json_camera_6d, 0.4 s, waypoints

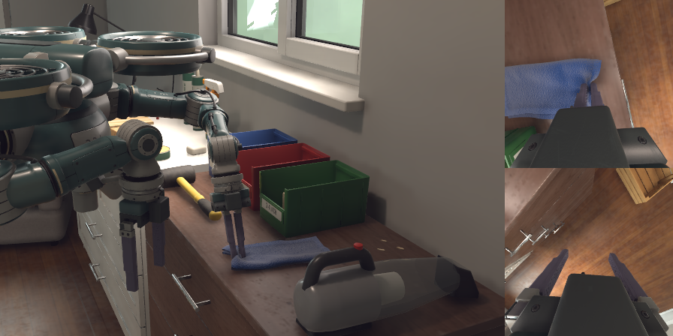R -178 173 991, -1 95 32, -34 30 -89, 80. L -32 186 1287, 14 99 4, -96 15 -24, 7. Camera 1445, 1 -95 -32
{"right": {"position": [-0.178, 0.173, 0.991], "rotation": [0.942, 0.115, -0.316, -0.336, 0.297, -0.894], "gripper": 0.080}, "left": {"position": [-0.032, 0.186, 1.287], "rotation": [0.239, 0.007, -0.971, -0.961, 0.148, -0.235], "gripper": 0.007}}

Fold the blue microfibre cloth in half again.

{"right": {"position": [-0.178, 0.173, 0.991], "rotation": [0.942, 0.115, -0.316, -0.336, 0.297, -0.894], "gripper": 0.080}, "left": {"position": [-0.026, 0.185, 1.289], "rotation": [0.239, 0.007, -0.971, -0.961, 0.148, -0.235], "gripper": 0.005}}
